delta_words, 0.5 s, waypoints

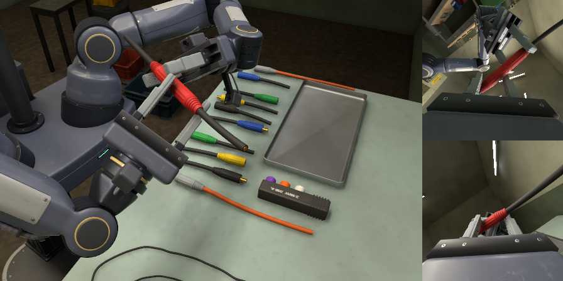R -35 309 448, 56 -46 69, 80 49 -33, 52. L -76 307 502, -63 -18 -75, 67 -61 -42, 46. Camera 640, 0 66 75, 100 -1 0

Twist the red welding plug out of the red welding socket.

R right 3 up 7 away 1 tipnear 2 cw 2 tipleft 3 close 4 L near 1 tipaway 1 tipleft 1 close 4
